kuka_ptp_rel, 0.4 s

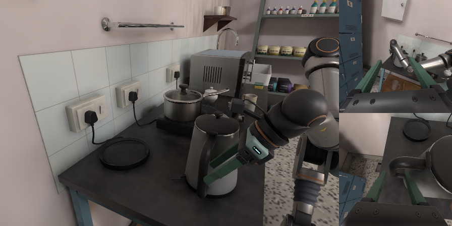R joints 49 -7 28 82 120 95 47, 515 -469 131, 6 -61 -79, -100 -4 -4, 52. L joints 24 22 2 132 -88 74 -3, 376 63 343, 26 -96 -7, -91 -27 32, 80. Torso joints 310. Camera 887 -408 436, -83 -39 -40, -43 90 1

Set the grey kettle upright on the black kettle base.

R: PTP_REL {A1 -0.81, A2 1.08, A3 1.42, A4 -1.74, A5 1.14, A6 -2.45, A7 0.75}
